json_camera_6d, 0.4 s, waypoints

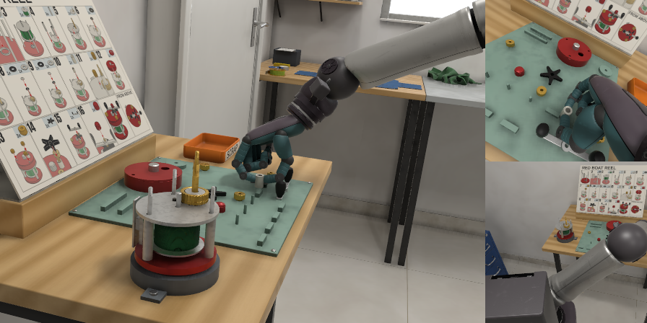R 28 42 986, -13 99 -1, -98 -13 13, 3, tips 18 33 106, 18 58 108, 6 44 64, -10 41 57, -22 41 51. Base. Camera 339, 8 -95 -29
{"arm": {"position": [0.028, 0.042, 0.986], "rotation": [-0.129, -0.029, -0.991, -0.983, -0.131, 0.132], "gripper": 0.003, "thumb": [0.018, 0.033, 0.106], "index": [0.018, 0.058, 0.108], "middle": [0.006, 0.044, 0.064], "ring": [-0.010, 0.041, 0.057], "little": [-0.022, 0.041, 0.051]}, "base": [0.000, 0.000, 0.000]}

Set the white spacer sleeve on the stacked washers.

{"arm": {"position": [0.013, 0.001, 0.910], "rotation": [-0.058, -0.021, -0.998, -0.992, -0.109, 0.060], "gripper": 0.000, "thumb": [0.018, 0.038, 0.104], "index": [0.019, 0.052, 0.105], "middle": [0.006, 0.045, 0.063], "ring": [-0.010, 0.044, 0.055], "little": [-0.022, 0.042, 0.051]}, "base": [0.000, 0.000, 0.000]}
